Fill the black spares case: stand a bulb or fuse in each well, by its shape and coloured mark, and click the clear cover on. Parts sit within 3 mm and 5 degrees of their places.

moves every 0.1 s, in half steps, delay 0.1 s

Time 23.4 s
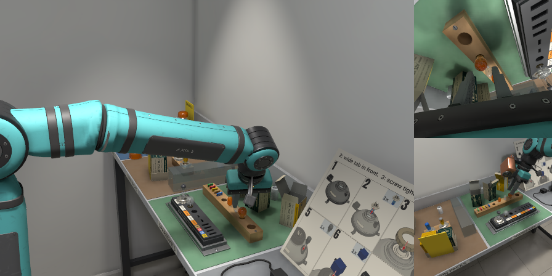C521 R526642489493590543401499485032

hold
R498504499
R498510499
R498518499
R498524499
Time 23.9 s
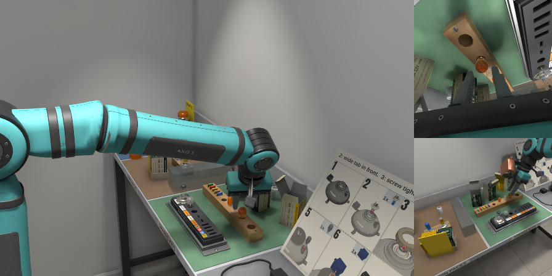C521 R526644489493590543401499485032

R498524499
R498520499
R498514499
R498508499
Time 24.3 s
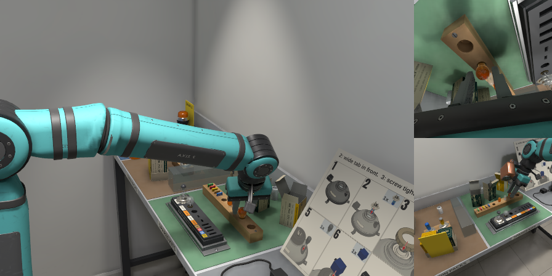C521 R526647489493590543401499485032

R498504499
hold
hold
R498498499501500498497
